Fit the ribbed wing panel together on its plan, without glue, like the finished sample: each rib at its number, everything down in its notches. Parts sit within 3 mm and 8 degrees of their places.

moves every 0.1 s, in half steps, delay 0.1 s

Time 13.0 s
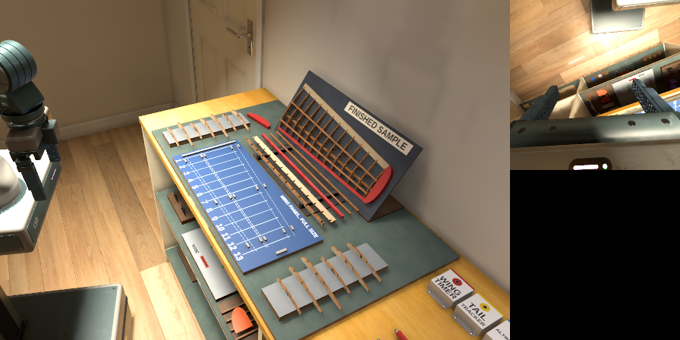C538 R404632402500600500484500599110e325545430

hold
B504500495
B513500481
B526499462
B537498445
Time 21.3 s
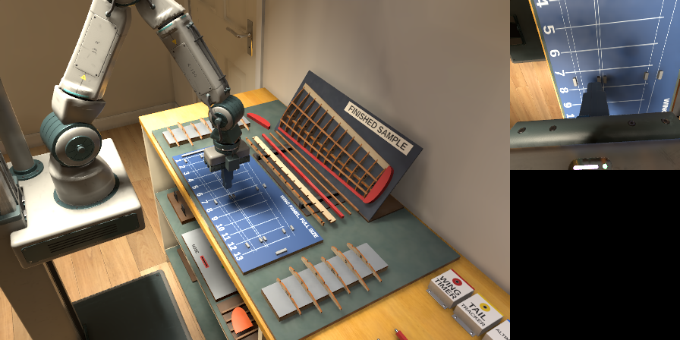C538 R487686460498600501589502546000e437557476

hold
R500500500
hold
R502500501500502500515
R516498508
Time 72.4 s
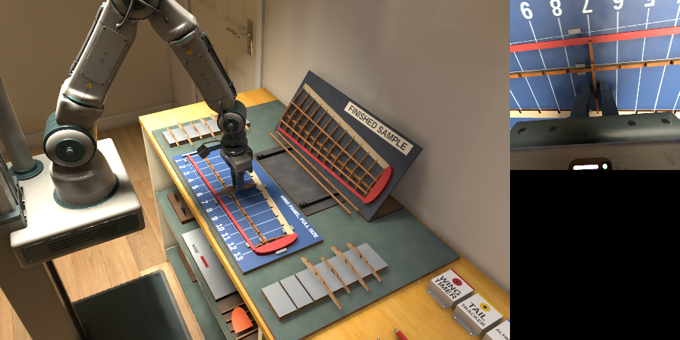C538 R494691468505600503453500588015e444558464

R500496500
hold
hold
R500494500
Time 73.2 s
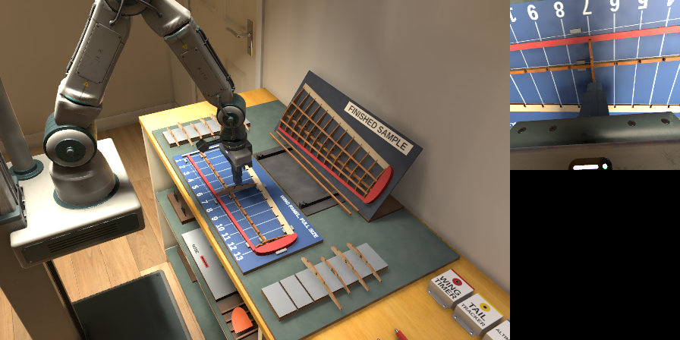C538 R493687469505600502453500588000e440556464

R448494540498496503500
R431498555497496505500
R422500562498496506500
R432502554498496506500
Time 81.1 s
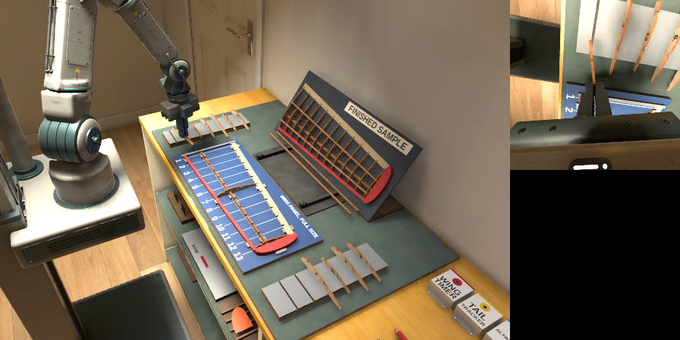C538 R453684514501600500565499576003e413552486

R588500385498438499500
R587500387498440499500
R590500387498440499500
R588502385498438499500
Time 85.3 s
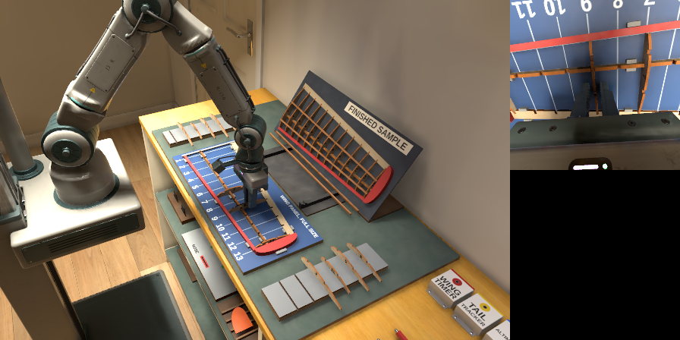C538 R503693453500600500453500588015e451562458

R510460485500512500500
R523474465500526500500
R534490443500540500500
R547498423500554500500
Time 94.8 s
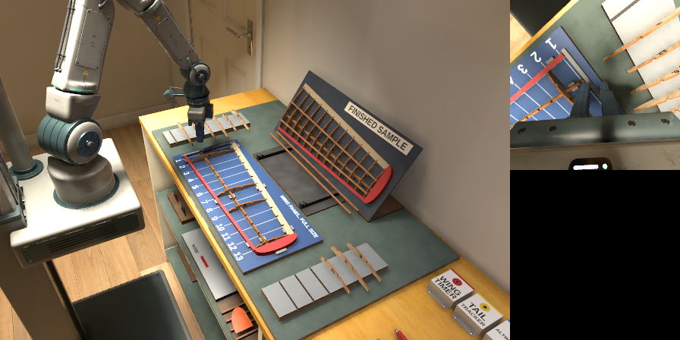C538 R460686522500600500517500598015e417556493

R455500562501576498500
R459500559501574498500
R459500557500572500500
R463500550500564500500
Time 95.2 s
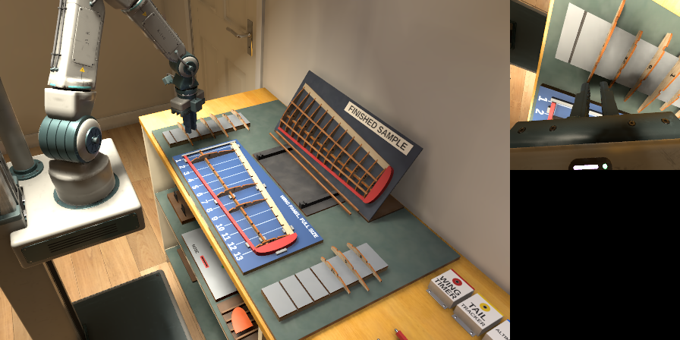C538 R451686534501600499566500575015e406559501

R471500541500552500500
R480502528500536500500
R490506515500520500500
R496510507502508501500
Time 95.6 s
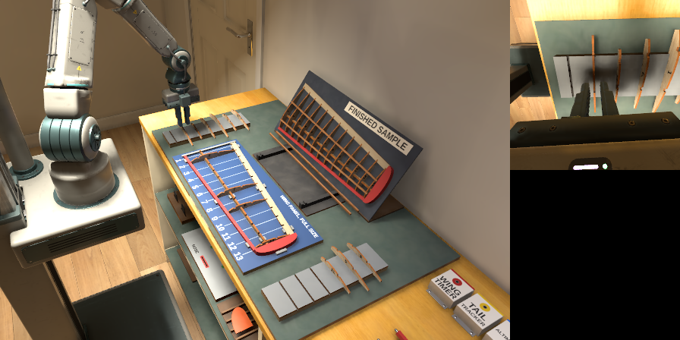C538 R445686542501600499587500549015e401561505

R499514502
R500512500500500500500
hold
hold
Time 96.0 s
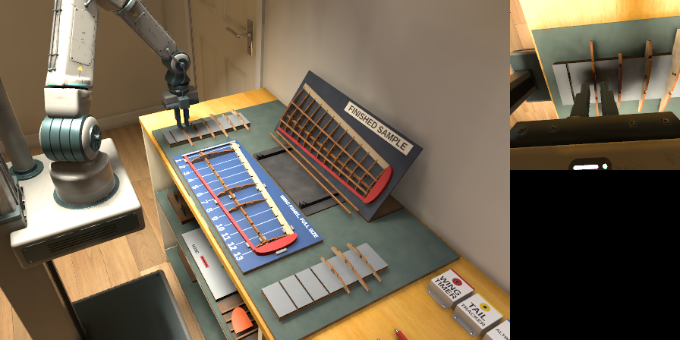C538 R445689542500600499588500547015e402562507

hold
R502512497
R500524496
R499526497
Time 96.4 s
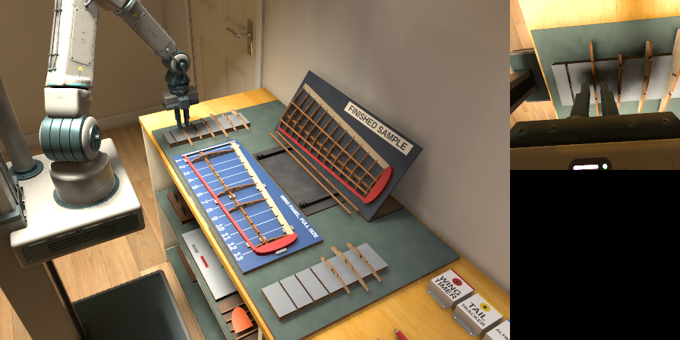C538 R445690542500600499588500547015e402563508

R500518500
R500510500
R501504498500500500485
hold
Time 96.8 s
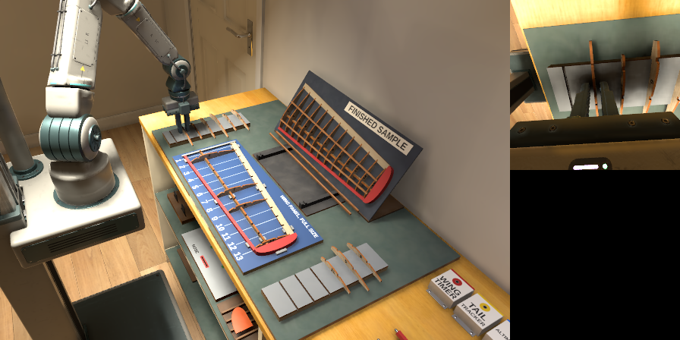C538 R445694542500600499588500547015e403564509

R500500500
hold
R500498500
R500486500
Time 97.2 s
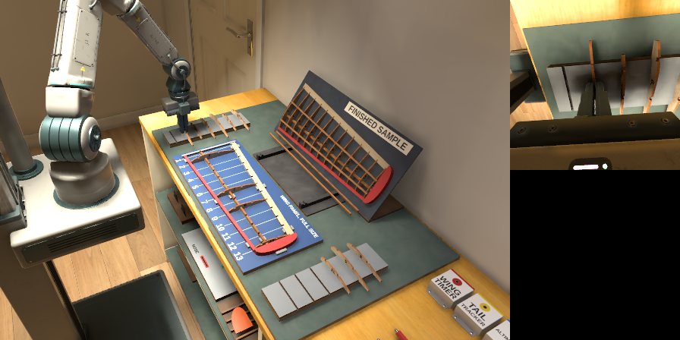C538 R445694542500600499588500547002e403564509

R501470498500498500500
R505456492500492500500
R512452482500482500500
R523466465500466500500
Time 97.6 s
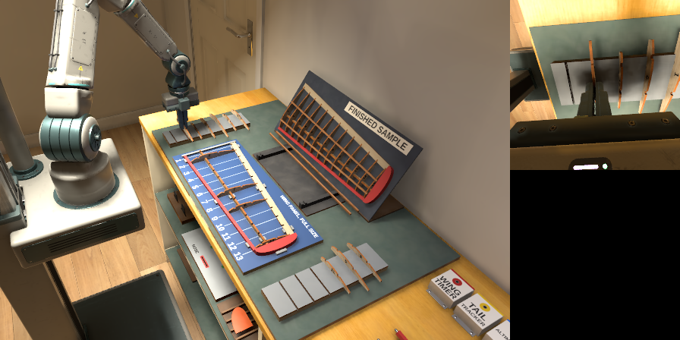C538 R446687541500600499586500551002e402560503

R535484449500450500500
R545496438500438500500
R549500432500430500500
R550500430500428500500
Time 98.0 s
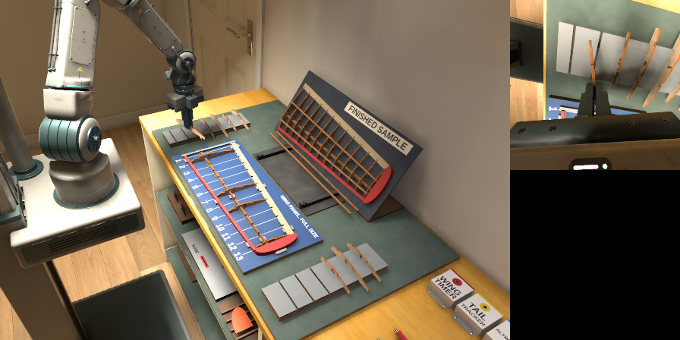C538 R453684530501600500561500579002e411556495

R550500430500428500500
R548500429500428500500
R548500429498426499500
R548500429497428501500
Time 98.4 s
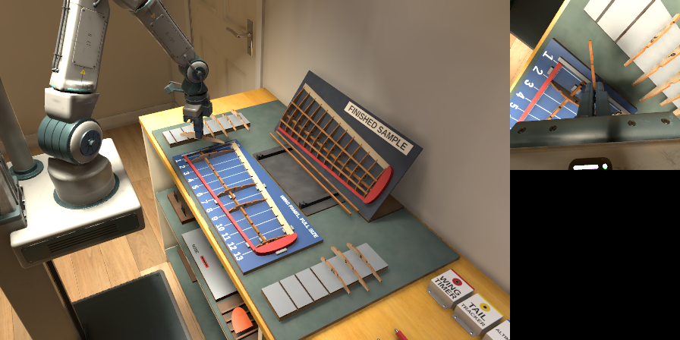C538 R464684515500600501513499599002e420554486

R546500432497430501500
R541502441500440500500
R533506452500452500500
R522518469500468500500
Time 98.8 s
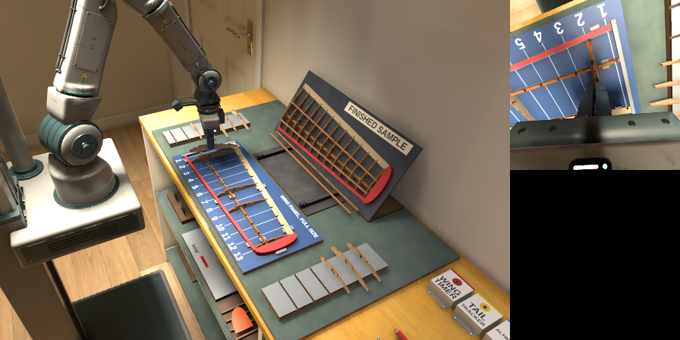C538 R473684502500600500467500594002e428554479

R514530483498480499500
R504530493
R501520498500498500500
R500508500
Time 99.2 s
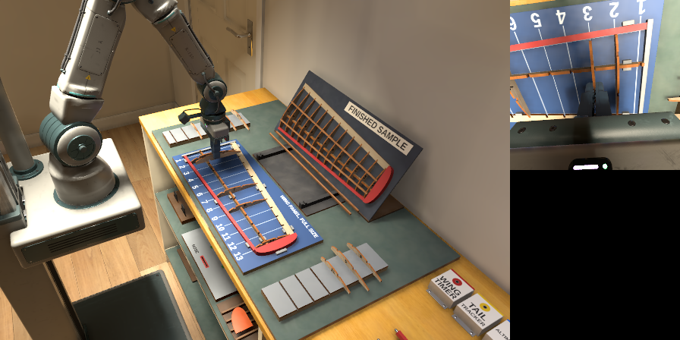C538 R476690499500600500455501589002e432556481

hold
hold
R500500500
R500506500
R500510500
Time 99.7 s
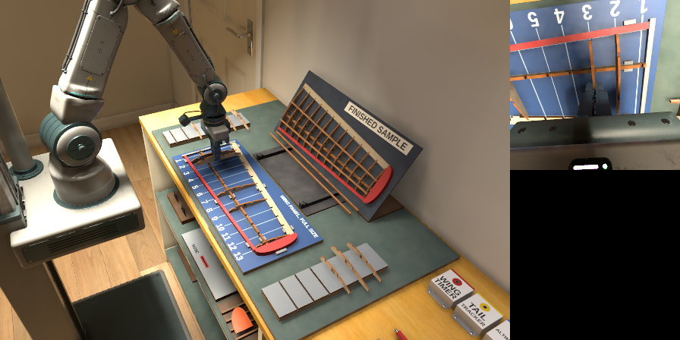C538 R476691499500600500455500589002e433557481

R499512502
R498510499
R497508498
R497506498500498500500
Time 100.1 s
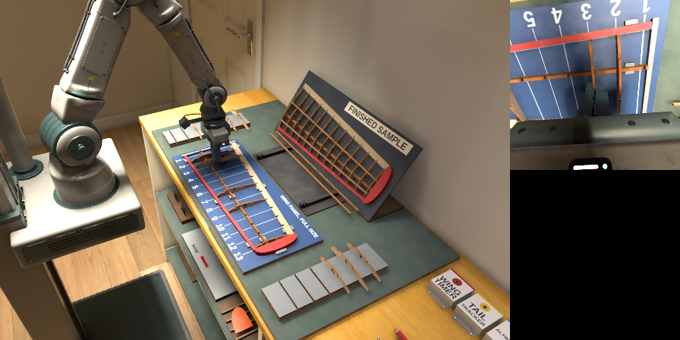C538 R476693499500600500455500589002e434558482

R497504501
R497504501499496502500
R497504501499494502500
R499506502
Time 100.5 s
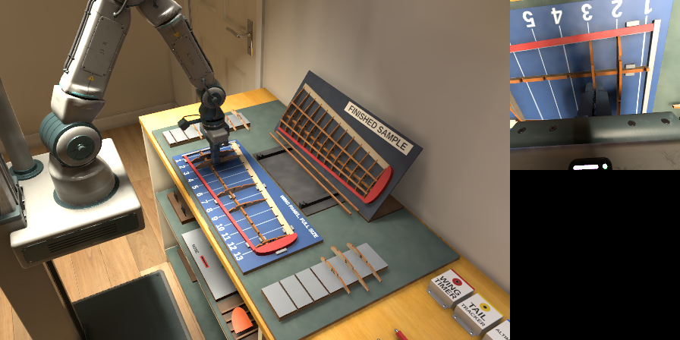C538 R475693499501600500453500588002e434558482

R500508500499502502500
hold
R500502500
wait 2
R500500500
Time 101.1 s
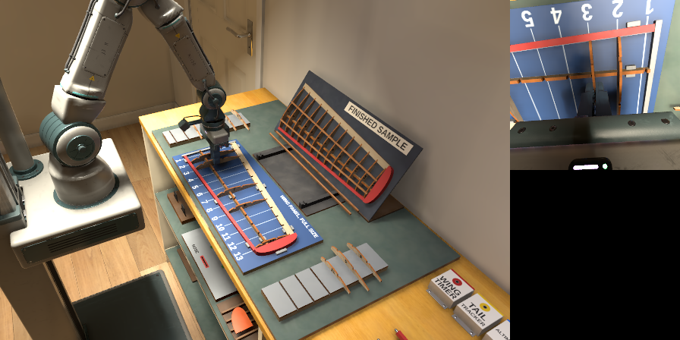C538 R475694499500600499453501589002e435558482

hold
hold
hold
R500500500500500500513
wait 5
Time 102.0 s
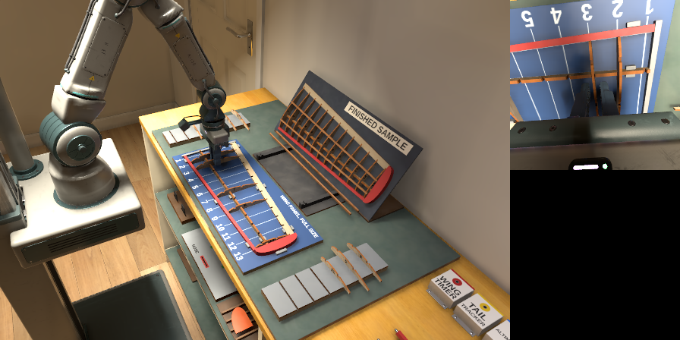C538 R475694499500600499453501589015e435558482

R500494500
R500482500
R498468503502502501500
R495462511502510501500
R489468524500524500500
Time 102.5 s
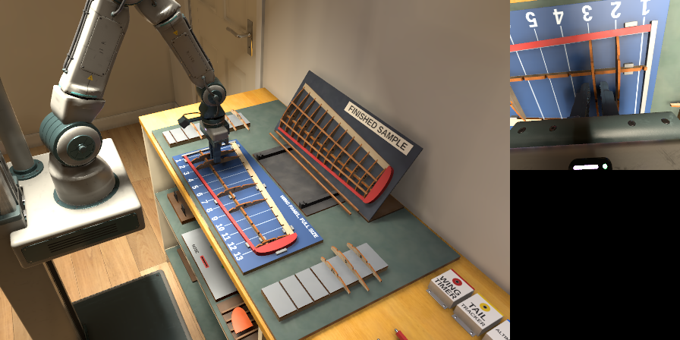C538 R475689500500600500455500589015e431556480

R481482545500540500500
R474494562500556500500
R470500573500568500500
R467502581500574500500
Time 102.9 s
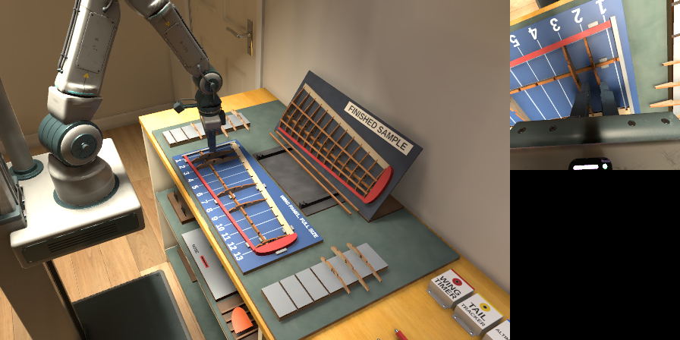C538 R471686509500600500486500599015e424556487

R464500582500576500500
R465500580500576500500
R465500580503574499500
R465500580503574499500
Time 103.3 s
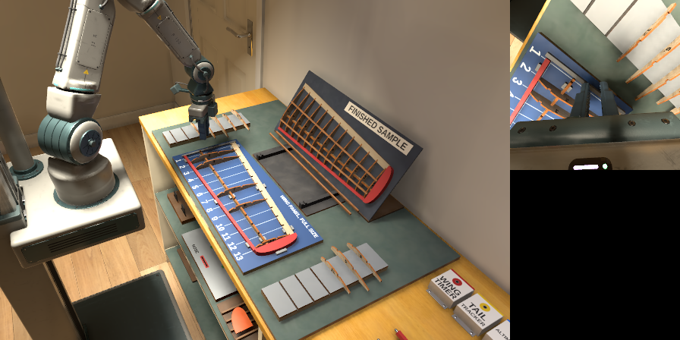C538 R463686526500600499540501592015e416559498

R468500579500574500500
R470500573500568500500
R475500560500556500500
R482500543500542500500
